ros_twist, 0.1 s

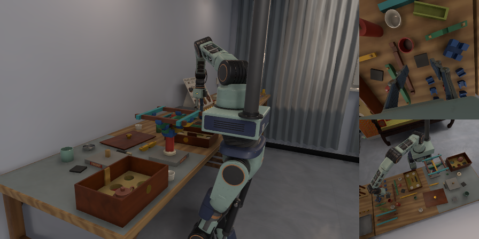R 394 -532 870, -1 0 -100, -4 -100 0, 71. Base. Camera -245 1054 1273, 43 -87 -25, -89 -45 3

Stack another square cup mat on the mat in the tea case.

twist: {linear: {x: -0.007, y: -0.019, z: -0.034}, angular: {x: 0.00, y: 0.00, z: 0.00}}
gripper: {position: 0.071}
cmd_vel: {linear: {x: 0.000, y: 0.000}, angular: {z: 0.00}}
